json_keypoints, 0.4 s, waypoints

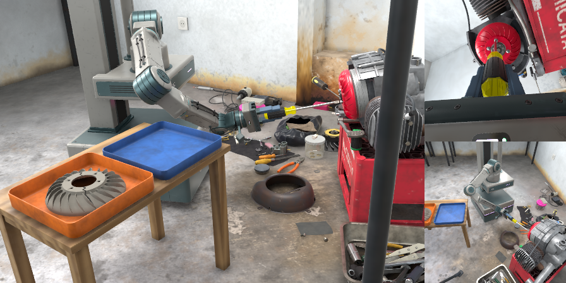R 560 -68 359, 97 14 19, 12 40 -91, 31. Base. Camera 745 -1589 952, -25 87 -42, 97 25 -6
{"arm": {"points": [443.4, -84.7, 335.7, 556.9, -78.4, 381.6, 563.1, -58.1, 335.5]}, "base": [0.0, 0.0, 0.000]}

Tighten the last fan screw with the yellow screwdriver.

{"arm": {"points": [445.2, -87.5, 332.1, 557.2, -59.8, 371.1, 566.7, -82.1, 338.0]}}
